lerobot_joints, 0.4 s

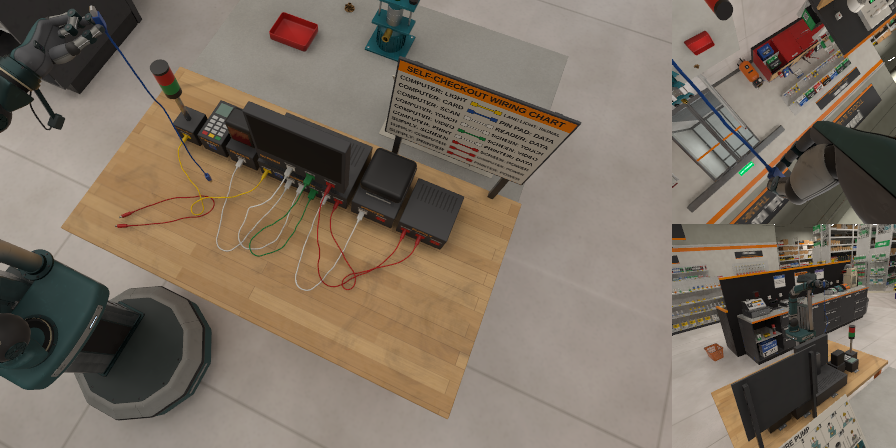R joints -81 3 74 6 -96, 195 611 1520, 72 68 15, -69 73 0, 3, tips 15 34 124, 16 59 126, 7 45 62. Torso joints 570. Base. Camera 831 264 2088, -15 31 -94, 90 43 0
{"j1.pos": -80.8, "j2.pos": 2.9, "j3.pos": 74.3, "j4.pos": 5.9, "j5.pos": -95.5, "grip.pos": 3, "thumb_x.pos": 15.5, "thumb_y.pos": 33.6, "thumb_z.pos": 124.4, "index_x.pos": 16.1, "index_y.pos": 58.6, "index_z.pos": 126.1, "middle_x.pos": 6.5, "middle_y.pos": 44.9, "middle_z.pos": 62.1, "t1.pos": 569.6, "forward.pos": 0.0, "left.pos": 0.0, "turn_left.pos": 0.0}

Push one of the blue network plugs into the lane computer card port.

{"j1.pos": -83.4, "j2.pos": 6.3, "j3.pos": 72.0, "j4.pos": 4.7, "j5.pos": -95.5, "grip.pos": 0, "thumb_x.pos": 16.0, "thumb_y.pos": 43.5, "thumb_z.pos": 121.5, "index_x.pos": 17.7, "index_y.pos": 48.8, "index_z.pos": 123.0, "middle_x.pos": 6.5, "middle_y.pos": 44.9, "middle_z.pos": 62.1, "t1.pos": 569.6, "forward.pos": 0.0, "left.pos": 0.0, "turn_left.pos": 0.0}
